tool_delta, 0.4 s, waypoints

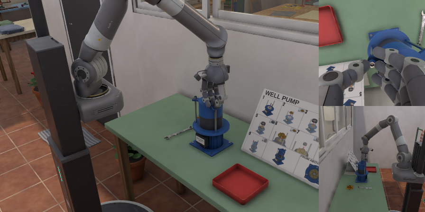R 192 627 1234, 0 100 0, -43 0 90, 8, tips 0 -16 176, 30 10 177, 0 15 178, -30 10 177. Camera 891, -4 45 89, 100 8 0

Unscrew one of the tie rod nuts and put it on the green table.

R500501497500500528504t500497500i500503500m500503500r500503500
